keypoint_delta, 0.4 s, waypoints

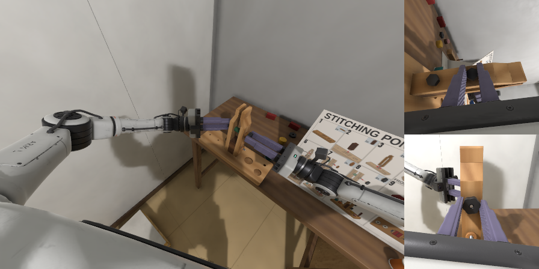R 189 395 355, -72 0 69, 69 15 71, 34. L 111 397 431, 100 1 2, 1 -100 -1, 22. Base. Head 15 47. Camera 561, 0 73 68, 100 0 0

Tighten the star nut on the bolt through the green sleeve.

R499499500508499507489504489 L500501500500521500500477500 B500500500 E500500
